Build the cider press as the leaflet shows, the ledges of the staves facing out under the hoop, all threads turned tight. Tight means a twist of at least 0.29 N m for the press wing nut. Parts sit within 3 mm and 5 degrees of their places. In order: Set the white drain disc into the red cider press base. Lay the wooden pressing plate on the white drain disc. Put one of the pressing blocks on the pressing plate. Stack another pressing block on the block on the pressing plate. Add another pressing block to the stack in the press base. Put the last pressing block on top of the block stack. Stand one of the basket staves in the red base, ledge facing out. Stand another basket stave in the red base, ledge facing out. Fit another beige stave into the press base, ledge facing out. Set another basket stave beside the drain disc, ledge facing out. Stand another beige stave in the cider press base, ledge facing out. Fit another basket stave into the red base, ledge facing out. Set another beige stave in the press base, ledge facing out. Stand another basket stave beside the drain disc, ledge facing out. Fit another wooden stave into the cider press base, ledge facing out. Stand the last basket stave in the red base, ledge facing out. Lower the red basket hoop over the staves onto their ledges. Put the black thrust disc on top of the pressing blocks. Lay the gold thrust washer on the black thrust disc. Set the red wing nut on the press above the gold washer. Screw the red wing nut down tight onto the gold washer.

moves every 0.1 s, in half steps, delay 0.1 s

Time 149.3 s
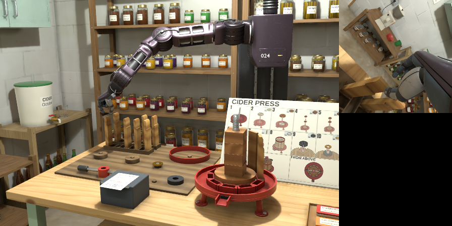C512 R427582653503594533409488540014t512521604i513558606m505537562r492534555l482533550e493503663

hold
R504500498
R505500496
hold
R504498498
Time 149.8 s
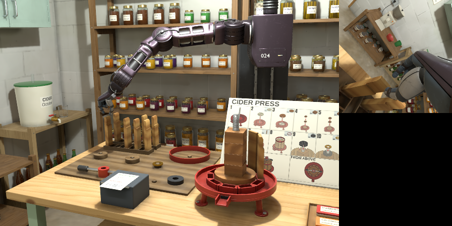C512 R427582653502594533409488540014t512521604i513558606m505537562r492534555l482533550e493503662

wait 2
R503514499500496500500
R502530501500494500500
R500538500500494500500
R502534501
R504520498
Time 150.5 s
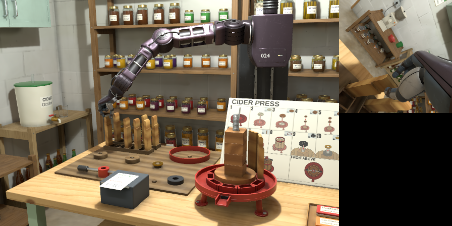C512 R427587653502594533408488537014t512521604i513558606m505537562r492534555l482533550e493505659

hold
R503498499
Rt500504500i500494500
hold
Rt500504500i500493499
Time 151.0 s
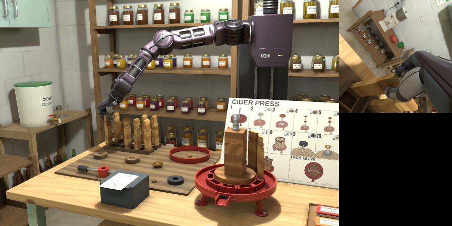C512 R427590653501594533408489537013t513522604i513557606m505537562r492534555l482533550e494507657

Rt500504500i501493499
Ri501494500
Rt500504500
Rt500501499i500499499
Rt501506498i501495497m500500499r500500499l500500499
